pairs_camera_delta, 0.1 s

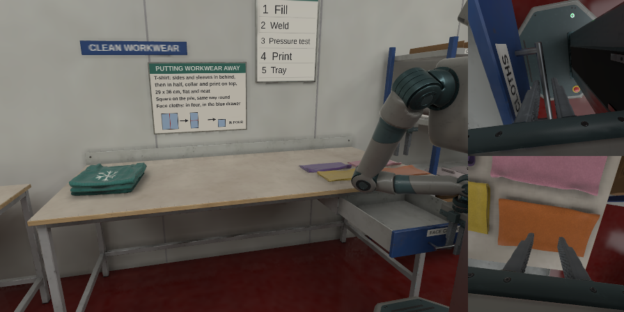R 893 -15 1526, 1 97 25, 98 -7 20, 50. L 832 352 1085, 1 95 30, 21 29 -93, 24. Base. Camera 1285, -2 -97 -24

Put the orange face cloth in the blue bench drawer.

R: position x=+0 y=+0 z=+0 | L: position x=+0 y=-9 z=-2 rotation rx=-0.8 ry=+0.0 rz=-0.1 | base forward=+0 left=+0 turn_left=+0.0
